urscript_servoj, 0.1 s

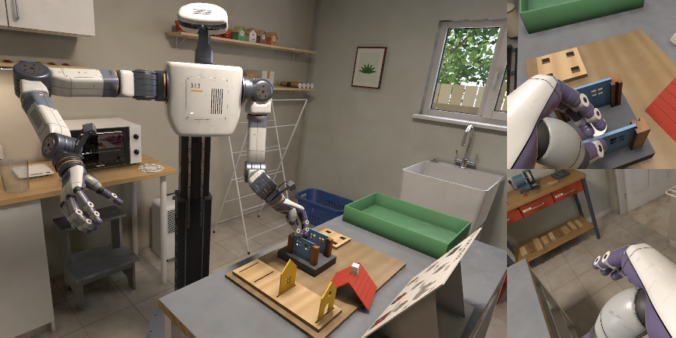R joints 96 75 -122 100 -119 5 -90, 599 -332 1170, 28 71 -64, 93 -37 0, 96, tips 15 -12 123, 21 106 124, 4 106 125, -13 107 122, -28 104 102. L joints 2 1 -15 101 -44 -104 131, 461 278 974, 46 19 -87, 44 -90 3, 7, tips 15 -34 124, 24 -56 126, 6 -56 125, -10 -42 56, -22 -42 51. Torso joints 927. Base. Camera 1392 -275 1515, -89 34 -29, 34 94 7
servoj([1.6707, 1.3018, -2.1298, 1.7523, -2.0832, 0.0906, -1.5643]) # right
rq_move(0) # right
set_thumb([0.015, -0.012, 0.123]) # right
set_index([0.021, 0.106, 0.124]) # right
set_middle([0.004, 0.106, 0.125]) # right
set_ring([-0.013, 0.107, 0.122]) # right
set_little([-0.028, 0.104, 0.102]) # right
servoj([0.0345, 0.0163, -0.2668, 1.7642, -0.7759, -1.8155, 2.2829]) # left
rq_move(237) # left
set_thumb([0.015, -0.034, 0.124]) # left
set_index([0.024, -0.056, 0.126]) # left
set_middle([0.006, -0.056, 0.125]) # left
set_ring([-0.010, -0.042, 0.056]) # left
set_little([-0.022, -0.042, 0.051]) # left
set_torso([0.927])
set_base([0.000, 0.000, 0.0000])

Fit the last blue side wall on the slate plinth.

servoj([1.6665, 1.3002, -2.1254, 1.7512, -2.0863, 0.0922, -1.5615]) # right
servoj([0.0086, 0.0639, -0.3207, 1.8212, -0.7477, -1.7360, 2.2273]) # left
rq_move(209) # left
set_thumb([0.015, -0.031, 0.124]) # left
set_index([0.024, -0.063, 0.126]) # left
set_middle([0.006, -0.063, 0.125]) # left
set_ring([-0.010, -0.041, 0.060]) # left
set_little([-0.022, -0.041, 0.054]) # left
set_base([0.000, 0.000, -0.0001])
